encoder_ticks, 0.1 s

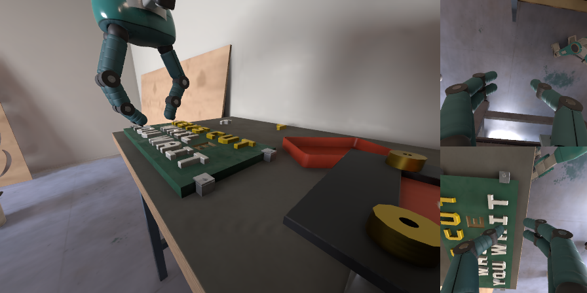R joints 124 6 -65 79 91 -99 -57, 360 200 104, 1 0 -100, -92 40 -1, 31, tips 0 -25 145, 12 24 147, -12 24 147. L joints 81 143 -76 98 -57 78 -139, 251 636 153, 0 0 -100, -43 -90 0, 56, tips 0 37 145, 12 -35 147, -12 -36 146. Torso joints 385. Base. Camera 183 31 130, 88 32 -34, 34 -94 0
3454,2117,1304,2945,3083,925,1398,31,0,-25,145,12,24,147,-12,24,147,2964,3670,1182,3165,1394,2938,465,56,0,37,145,12,-35,147,-12,-36,146,385,0,0,2048

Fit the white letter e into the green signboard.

3454,2114,1304,2938,3083,925,1394,31,0,-25,145,12,24,147,-12,24,147,2963,3666,1182,3161,1393,2939,464,56,0,37,145,12,-36,147,-12,-36,146,385,-10,-18,2058
